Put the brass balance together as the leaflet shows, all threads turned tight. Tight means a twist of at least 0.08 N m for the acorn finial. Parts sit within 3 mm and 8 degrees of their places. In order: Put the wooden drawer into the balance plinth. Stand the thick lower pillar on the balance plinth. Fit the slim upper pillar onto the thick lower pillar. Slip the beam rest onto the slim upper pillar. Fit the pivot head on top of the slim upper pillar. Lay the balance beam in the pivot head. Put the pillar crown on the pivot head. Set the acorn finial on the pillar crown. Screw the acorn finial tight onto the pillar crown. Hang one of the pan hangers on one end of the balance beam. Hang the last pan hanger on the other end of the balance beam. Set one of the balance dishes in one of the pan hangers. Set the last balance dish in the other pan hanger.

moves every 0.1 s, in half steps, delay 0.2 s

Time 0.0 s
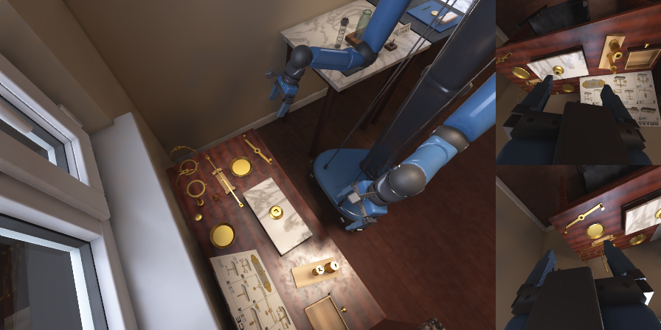C562 R515701427464592484529495405094e606672468 L564694310463593496509499400094e644668359

hold
R500502500 L500502500
R500510500e500512500 L500510500e500512500
R500522500e500524500 L500522500e500524500
R500532500e500534500 L500532500e500534500
R500540500e500538500 L500540500e500538500
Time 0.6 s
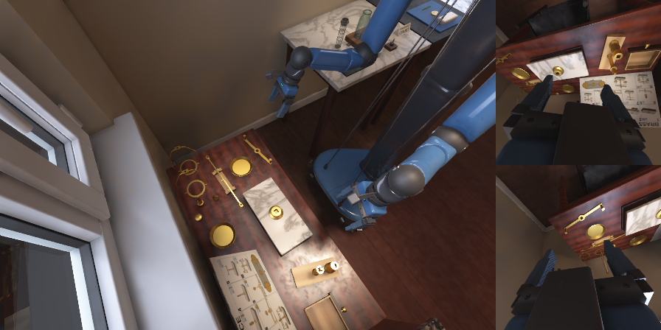C562 R515703427464592484529495405094e606673468 L564696310463593496509499400094e644669359

R500548500e503540501 L500548500e503542501
R500550500e503540501 L500550500e503542501
R502544499e503540501 L502544499e501540502
R502538499e500540500 L503538501e500540500
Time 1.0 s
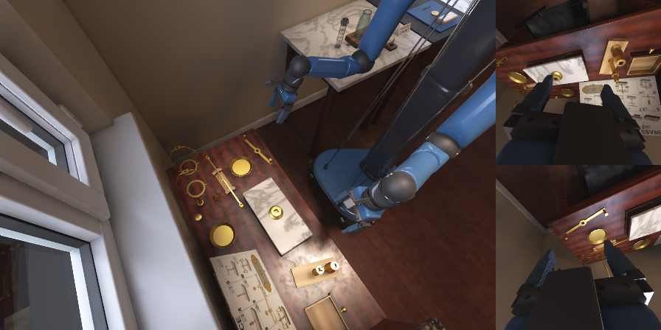C562 R515713427464592484529495405094e606681468 L564705310463593496509499400094e644677359

R500538500e500540500 L501538502e500540500
R500536500e500540500 L500538500e500540500
R500538500e500540500 L500538500e500540500
R500538500e500540500 L500536500e499540498
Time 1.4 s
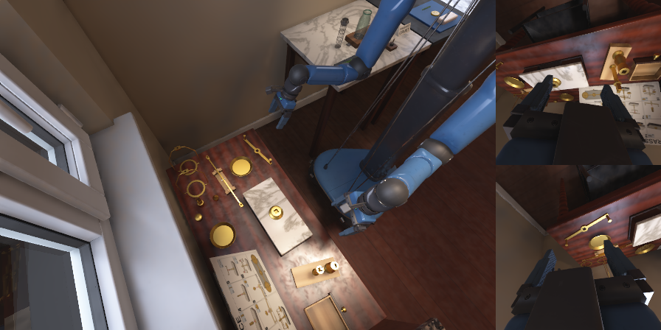C562 R515722427464592484529495405094e606690468 L564715311463593496509499400094e644686359

R501538502e500540500 L500538500e500540500
R501540502e500540500 L500540500e500540500
R500542500e500540500 L500542500e500540500
R500540500e500540500 L500540500e500540500
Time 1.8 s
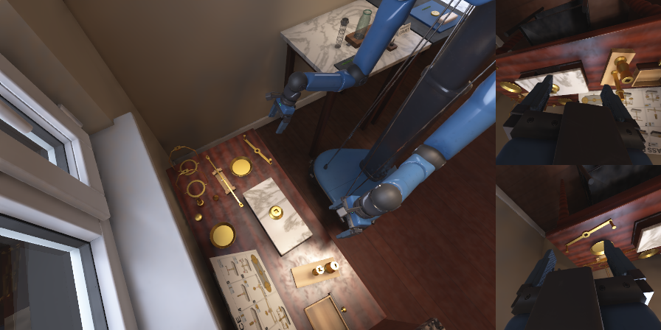C562 R515729427464592484529495405094e606699468 L564722310463593496509499400094e644695359

R500536500e500540500 L500538500e500540500
R500538500e500540500 L500538500e500540500
R500538500e500540500 L500536500e500540500
R500538500e500540500 L500536500e500540500
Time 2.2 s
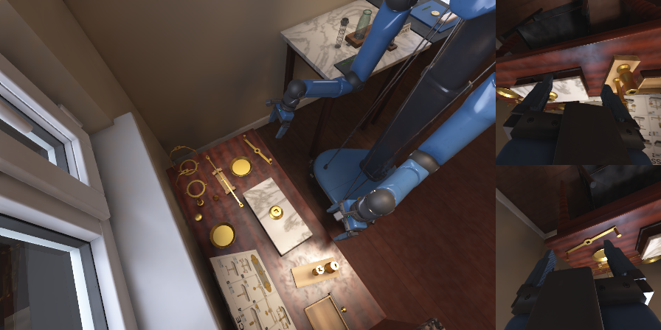C562 R515740427464592484529495405094e606708468 L564733310463593496509499400094e644704359

R500538500e500540500 L501538502e500540500
R500534500e500540500 L501536502e500540500
R500526500e497540499 L502528499e497538497
R500514500e497526499 L500514500e497524497
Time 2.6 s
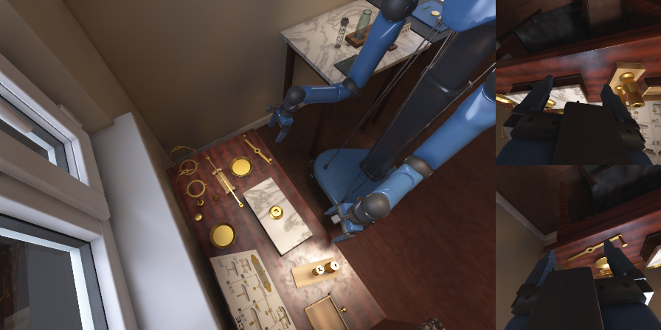C562 R515748427464592484529495405094e606717468 L564741311463593496509499400094e644713359

L500504500
hold
hold
hold
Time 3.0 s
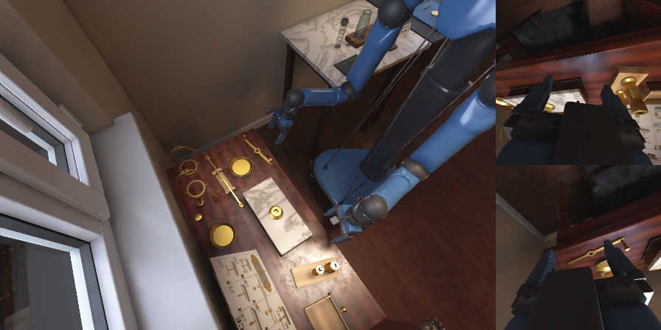C562 R515751427464592484529495405094e605722468 L564744310463593496509499400094e644718359

hold
L506500489494514501460
L514500474485530500460
L525500458476548500460
L531502447469564499500
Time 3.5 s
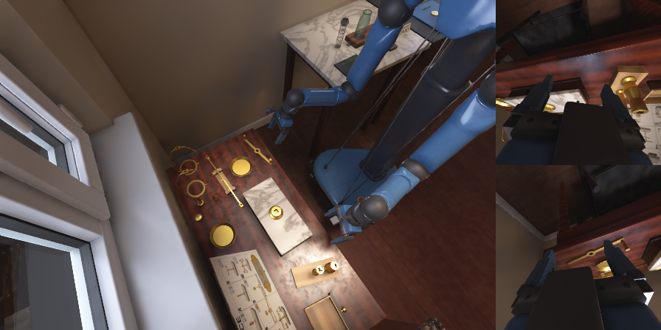C562 R515751427464592484529495405094e605722468 L564744309463593496504497400094e644718359

L534502439464570499460
L535500436460574499461
L532500435460576499500
L530502436459576497500
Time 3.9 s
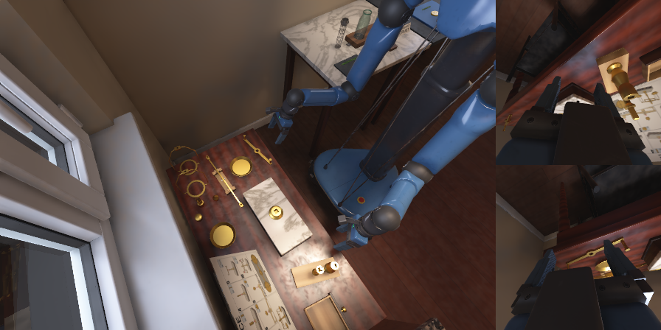C562 R515751427464592484529495405094e605722468 L570744298461592492461476411058e646718356

L526502436458574495500
L520504434457574493500
L515506432455574494500
L508506430455574492500
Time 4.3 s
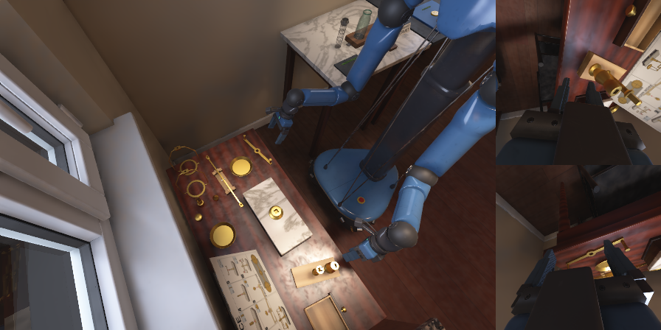C562 R515751427464592484529495405094e605722468 L577744284457589488421456457033e648717352

L502508431454572490500
L496508429454572490500
L494508428453572488500
L492506429453570488500
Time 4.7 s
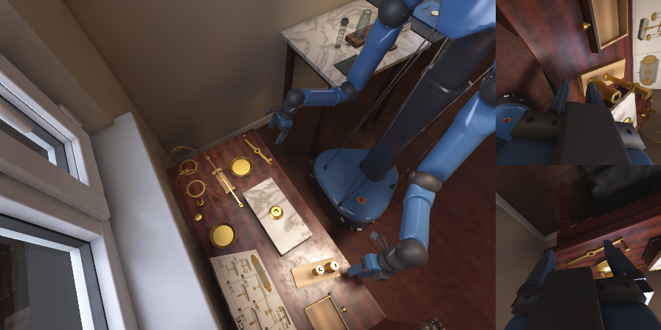C562 R515751427464592484529495405094e605722468 L579746268454587483412457521033e647715344

L489506432455568488500
L490506439457562489500
L492504453465548492500
L495502469477532493500
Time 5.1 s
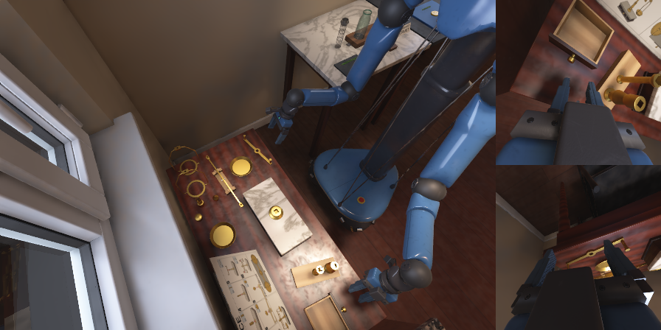C562 R515751427464592484529495405094e605722468 L577748254451585479432478570033e644709334

L496500486488516497500
L498498496
hold
hold
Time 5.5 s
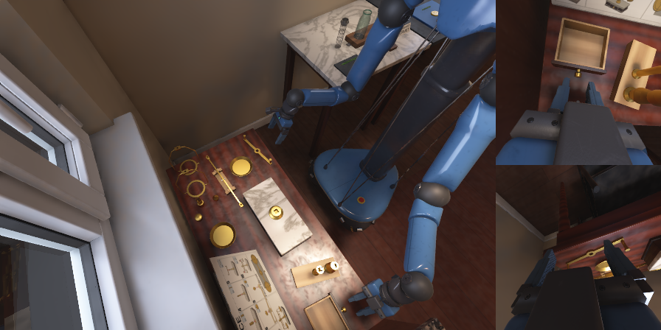C562 R515751427464592484529495405094e605722468 L575749245449583477458500591033e642705329

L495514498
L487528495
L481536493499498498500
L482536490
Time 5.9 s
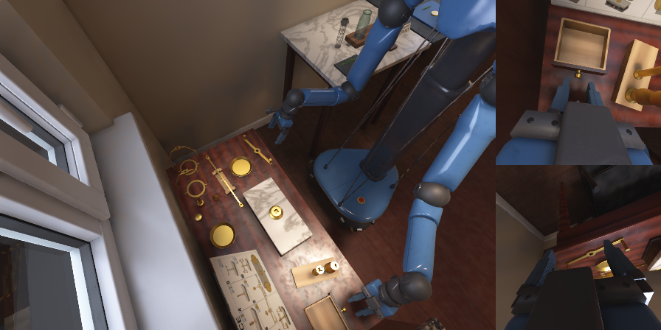C562 R515751427464592484529495405094e605722468 L575750245449583477458500591033e642705329

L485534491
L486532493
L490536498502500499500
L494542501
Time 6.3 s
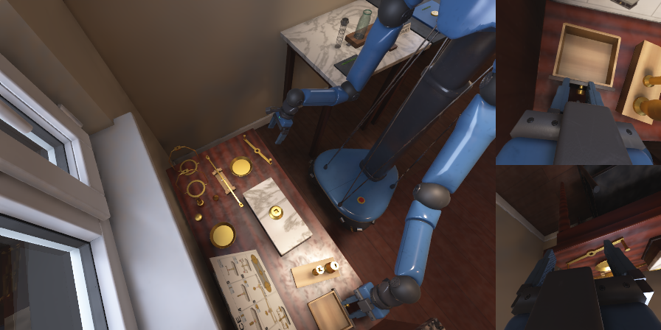C562 R515751428464592484529495405094e605722468 L571757242449582475457501590033e639702327

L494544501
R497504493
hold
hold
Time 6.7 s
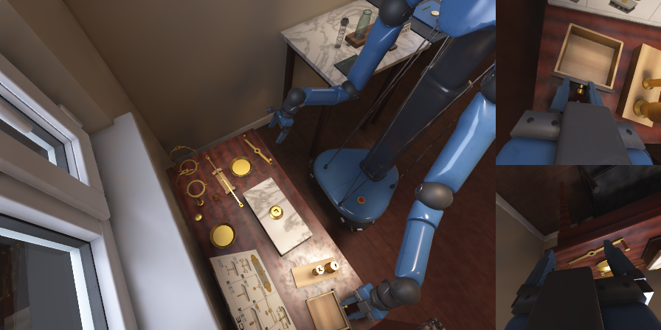C562 R516751428463592483529494405094e606722468 L570757242447581476458499591033e638700325

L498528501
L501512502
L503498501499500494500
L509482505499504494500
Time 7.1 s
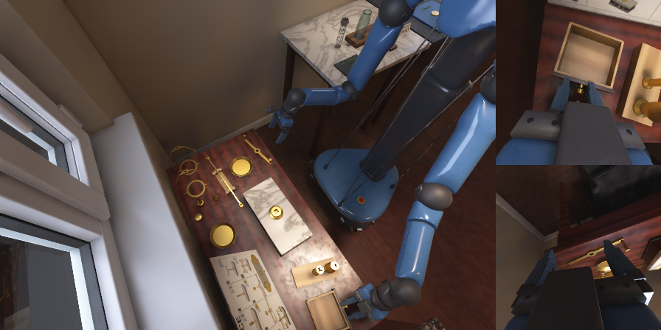C562 R515751428464592483529494405094e606722468 L570757242447582477458499591033e639701325

L522468514498510496500
L534462522497514499500
L533470520500514500500
L524480513500512500500
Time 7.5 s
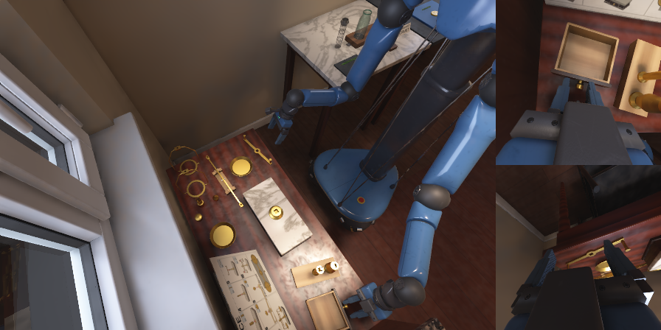C562 R515751427464592484529495405094e605722468 L572753243449583479461500592033e640703327

L514490507
hold
L500500500502502499500
hold
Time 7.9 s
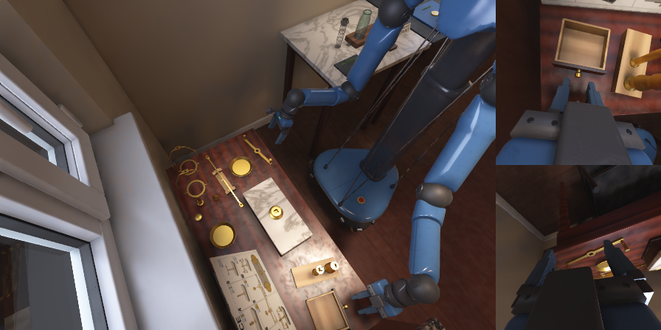C562 R515751427464592484529495405094e606722468 L578749247447583482469500595033e644705329

L500500500500500500500
L498502501
L493512499
L487526495
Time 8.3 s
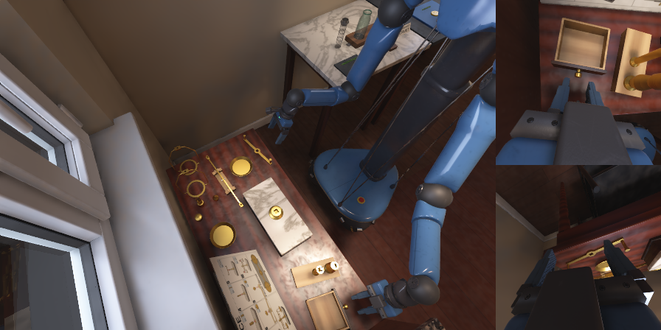C562 R515751427464592484529495405094e606722468 L578749247447583483470500595033e643705328

L482534495
L480538496
L482538495
L484532494
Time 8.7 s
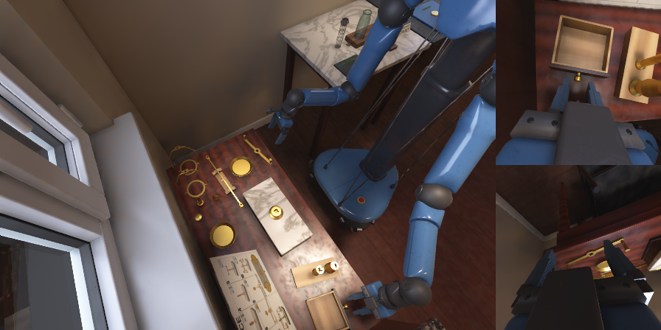C562 R515751427464592484529495405094e606722468 L574755246447583483470500595033e642704327

L488524497
L493518499
L497508499
hold
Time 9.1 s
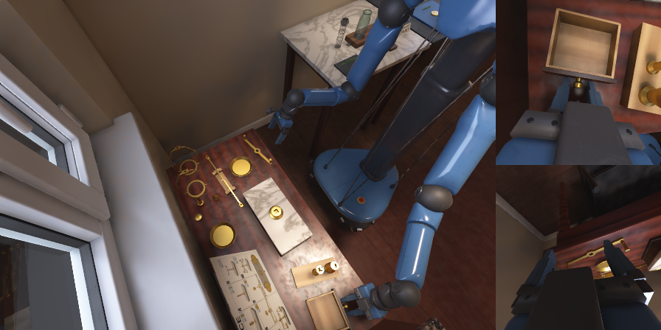C562 R515751427464592484529495405094e606722468 L571761245447583483470500595033e639701325

hold
L500500500500500500466
hold
hold
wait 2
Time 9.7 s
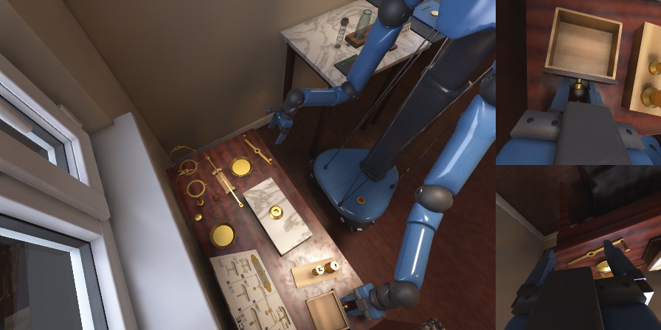C562 R515751427464592484529495405094e606722468 L571762244447583483470500595033e639700324

hold
L501496502
L500478500
L501458502
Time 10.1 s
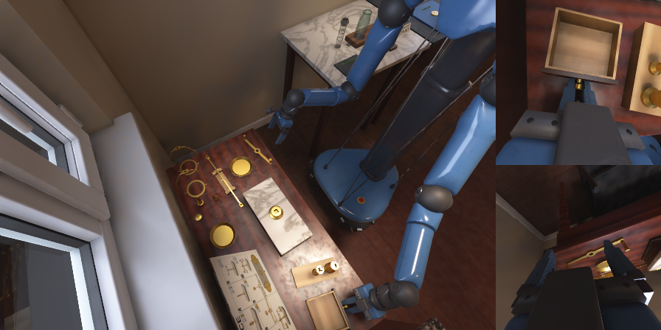C562 R515751427464592484529495405094e606722468 L571762245447583483470500595016e639700324

L507440510500498500500
L514430520500496500500
L525420535501492502500
L535412548501490502500
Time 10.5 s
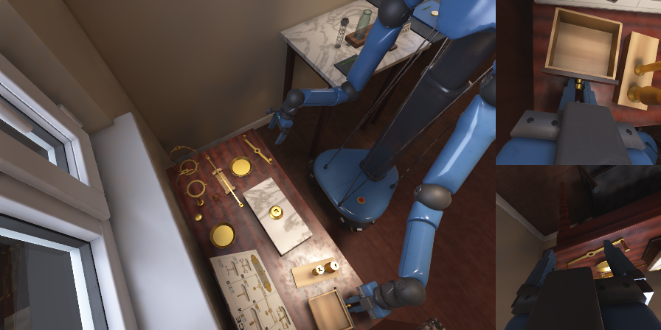C562 R515751427464592484529495405094e606722468 L572752246448583482468500595016e640702326

L542410558498488501500
L542412569500486500500
L538424584501486502500
L531440596501488502500
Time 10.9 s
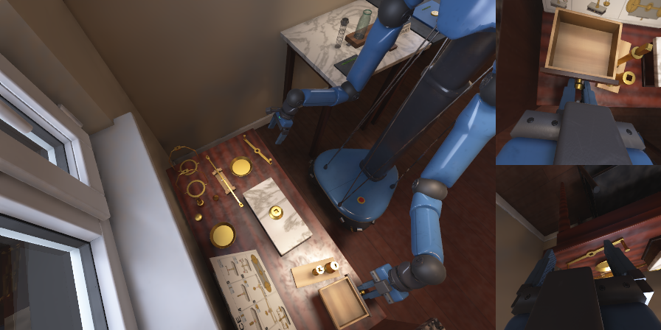C562 R515751427464592484529495405094e606722468 L580733257449583477460501592016e645710336

L521466609500488500500
L511488616500490500500
L502506620501492502500
L497516620501494502500
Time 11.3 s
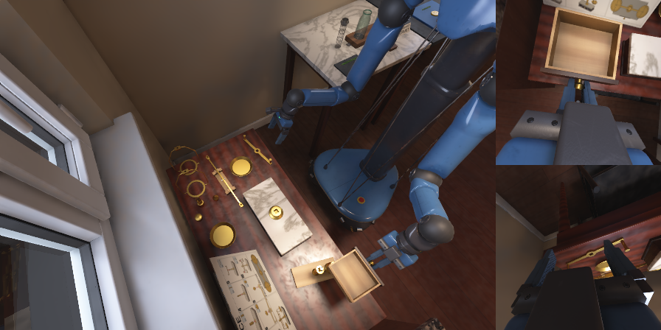C562 R515751427464592484529495405094e606722468 L586722279451582472451501587016e650717349

L493524620501494502500
L490530617
L487534616
L484538615500500500500
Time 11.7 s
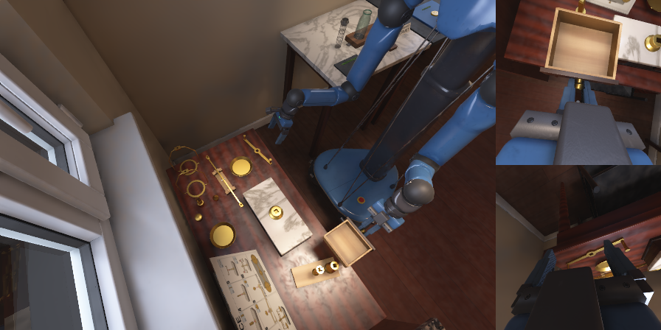C562 R515751427464592484529495405094e606722468 L586725302452582469447500585016e659723368

L476540612
L467544607
L454548598501502502500
L440550591
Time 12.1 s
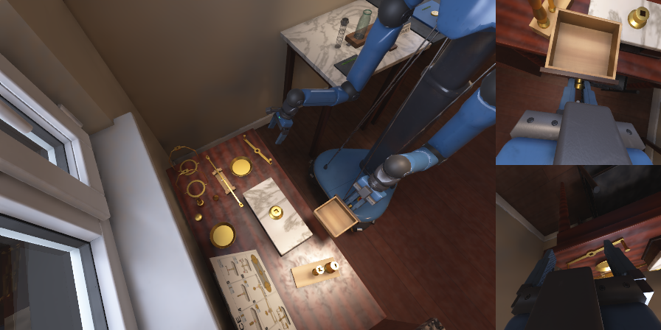C562 R515751427464592484529495405094e606722468 L581735331452582468446501584016e671723380

L426552580501502502500
L419554568
L429556552501502502500
L447554537
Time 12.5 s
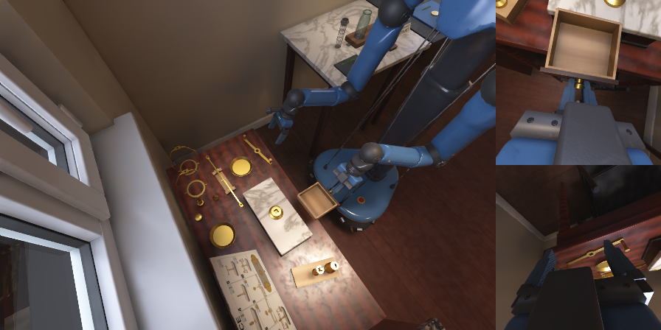C562 R515751427464592484529495405094e606722468 L567746350451581469447501585016e672723378

L471546518
L491536504
L499520498
L500506500
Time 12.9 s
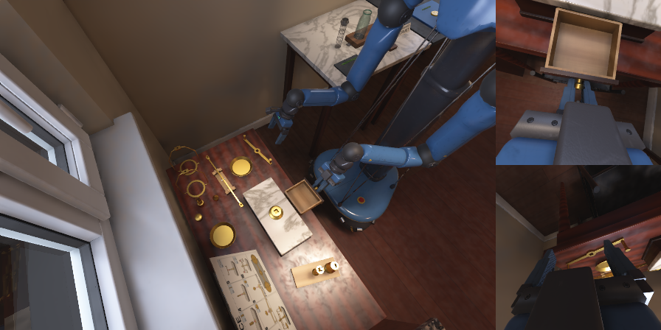C562 R515751427464592484529495405094e606722468 L557756356451581469447500585016e665723378

hold
hold
hold
hold
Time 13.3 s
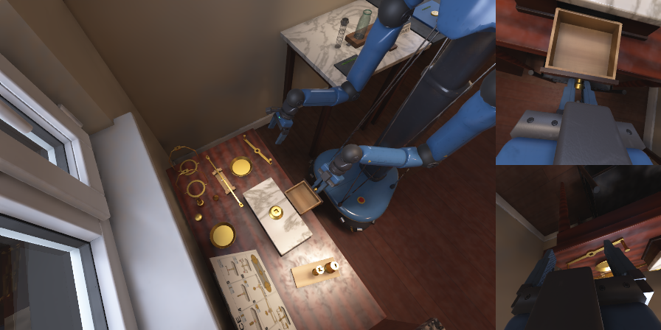C562 R515751427464592484529495405094e606722468 L557759357450581469447500585016e665723378

L494498492499502498500
L487498486
L485498487
L487500491
L489498494500500500500
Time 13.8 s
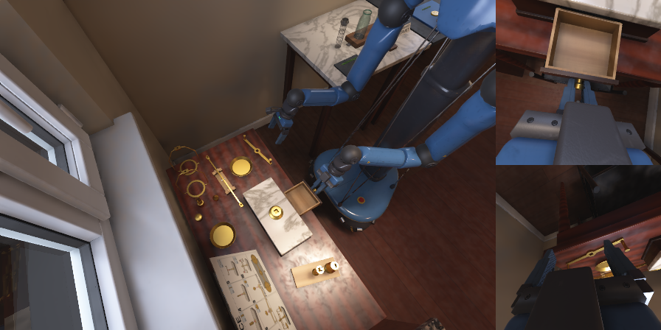C562 R515751427464592484529495405094e606722468 L556759355451582470448501585016e663723377

L491498495
hold
hold
hold
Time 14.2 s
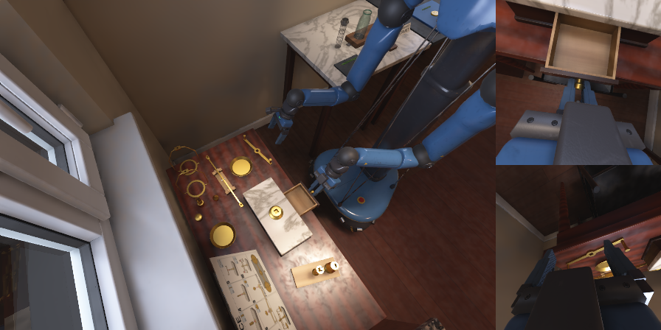C562 R515751427464592484529495405094e606722468 L553759353451582470448501585016e661723377

L482500489
L460500474
L443500467
L437502463
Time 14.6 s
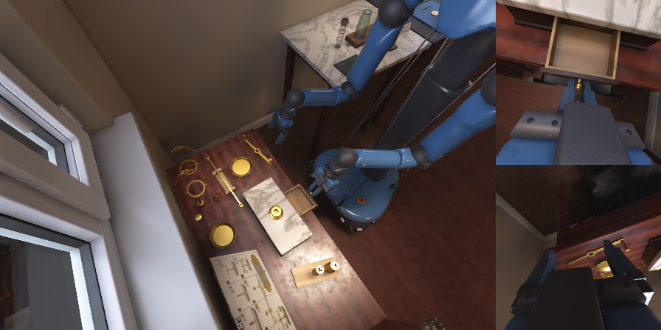C562 R515751427464592484529495405094e606722468 L550759351451582470448501585016e659723377

L437500463
L441498463
L456498472
L470498483
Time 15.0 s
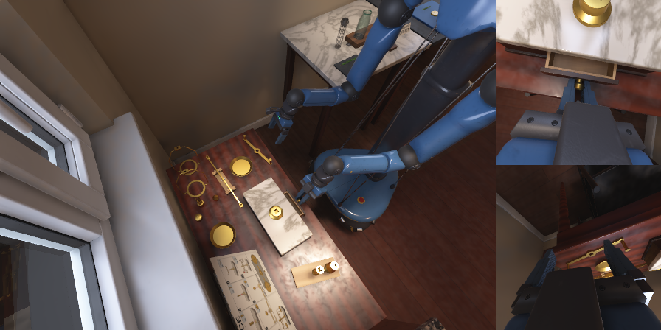C562 R515751427464592484529495405094e606722468 L536759343451582470448501585016e645721374

L486498493
hold
hold
hold
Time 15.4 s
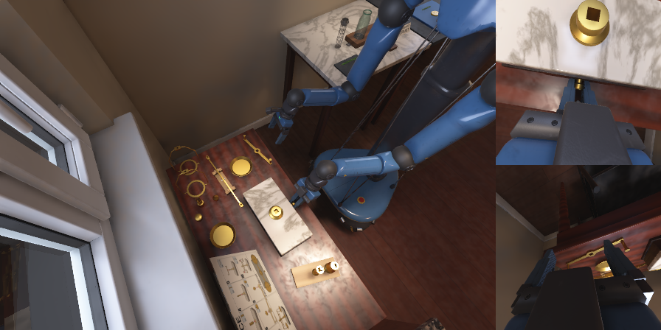C562 R515751427464592484529495405094e606722468 L532760340452582470448501585016e638718372

L495496498500500500530
hold
hold
hold
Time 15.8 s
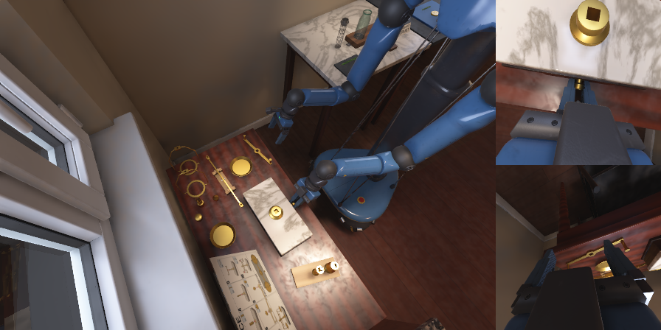C562 R515751427464592484529495405094e606722468 L532760340452583470448501585016e638718372

hold
hold
L497496497
L503482503
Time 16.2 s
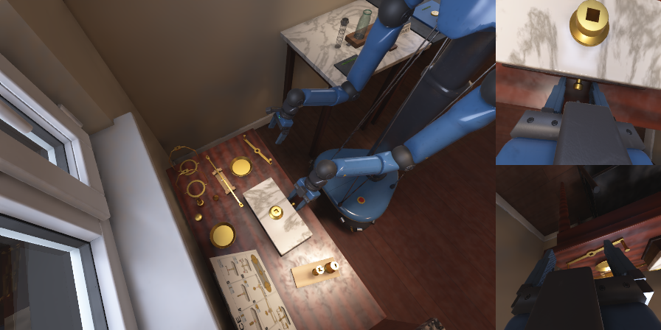C562 R515751428464592484529495405094e606722468 L532759340452583470448501585046e638718372

L511466506
L525454502
L535446486500498500500
L543450450500496500500
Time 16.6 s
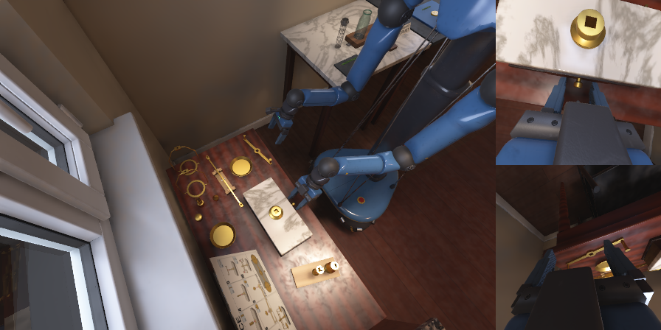C562 R515751427464592484529495405094e606722468 L533754341452582470448501585046e639719372

L546458413500494500500
L548466397500492500500
L547470395500492500500
L545470396500492500500
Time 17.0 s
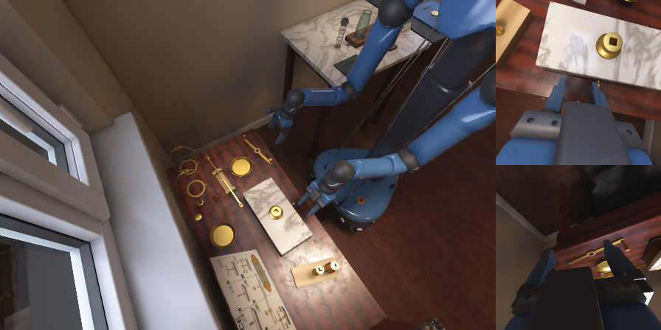C562 R515751428464592484529495405094e606722468 L541745330452582469446501584046e643720370

L546466393500492500500
L547466395500494500500
L545468396499492498500
L544470399499492498500
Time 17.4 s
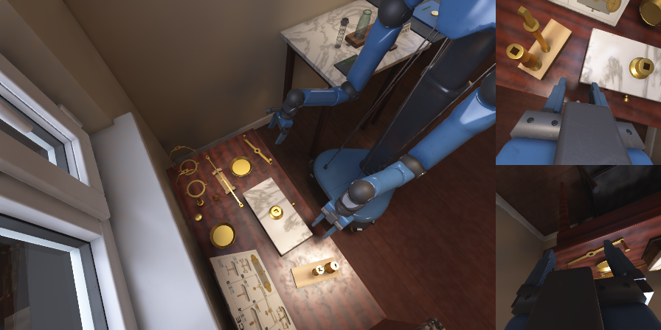C562 R515751427464592484529495405094e606722468 L553737304454582466441500580046e643719364

L541472407500494500500
L530478431500494500500
L519484456
L511492480
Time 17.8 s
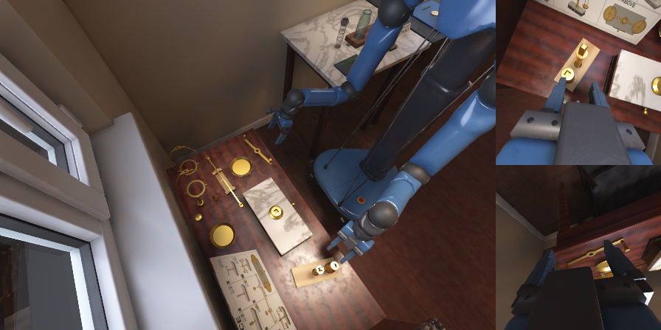C562 R515751427464592484529495405094e606722468 L562731282456583464437500577046e641716354

hold
hold
hold
L494512496
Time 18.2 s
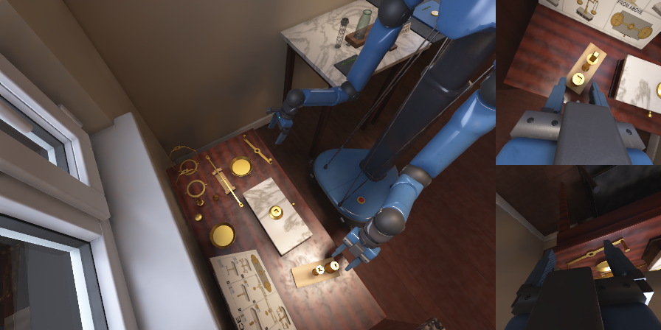C562 R515751427464592484529495405094e606722468 L564729278457583464436500577046e641715351

L490526492
L487532491502500499500
L487534491
L487534491
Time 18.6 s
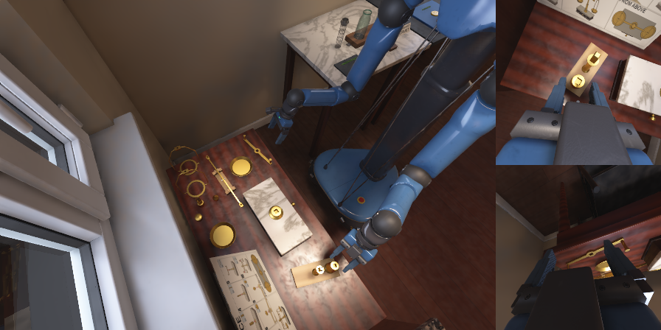C562 R515751427464592484529495405094e606722468 L563733277457583464436500577046e640715351

L490530492
L492522493
L494516496
L497508499
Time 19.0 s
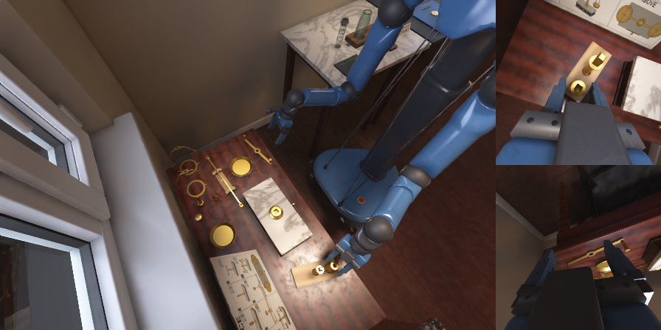C562 R515751427464592484529495405094e606722468 L560740275457583464436500577046e639715350

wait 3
L500500500500500500460
L500500500500500500460
L500498500500500500460
L500498500
